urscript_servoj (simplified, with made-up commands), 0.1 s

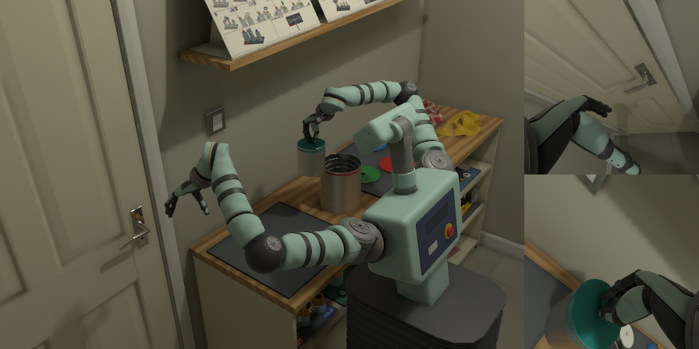R joints 129 68 -81 109 -127 108 -136, 508 -136 329, 1 0 -100, 99 -16 1, 8, tips 13 28 105, 20 49 106, 5 48 106. L joints 119 104 -74 100 123 -120 95, 473 467 364, 0 0 -100, -80 -61 0, 81, tips 13 10 103, 18 -89 104, 3 -90 105. Torso joints 186. Base. Camera -514 1194 1168, 60 -62 -50, -74 -66 -6
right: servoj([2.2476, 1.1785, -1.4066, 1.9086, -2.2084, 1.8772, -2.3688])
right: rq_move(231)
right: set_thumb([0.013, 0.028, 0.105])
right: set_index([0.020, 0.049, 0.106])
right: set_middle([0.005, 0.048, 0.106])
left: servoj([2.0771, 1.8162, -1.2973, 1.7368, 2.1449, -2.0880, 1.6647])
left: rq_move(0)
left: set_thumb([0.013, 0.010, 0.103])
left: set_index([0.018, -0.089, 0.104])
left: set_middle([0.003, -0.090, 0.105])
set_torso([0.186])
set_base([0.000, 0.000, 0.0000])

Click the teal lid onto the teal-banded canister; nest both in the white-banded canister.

right: servoj([2.2899, 1.2985, -1.4539, 1.9348, -2.2288, 1.9555, -2.3864])
right: rq_move(255)
right: set_thumb([0.014, 0.045, 0.099])
right: set_index([0.018, 0.040, 0.102])
right: set_middle([0.004, 0.038, 0.101])
left: servoj([2.0775, 1.8187, -1.2970, 1.7398, 2.1456, -2.0886, 1.6655])
set_base([0.000, 0.000, -0.0004])
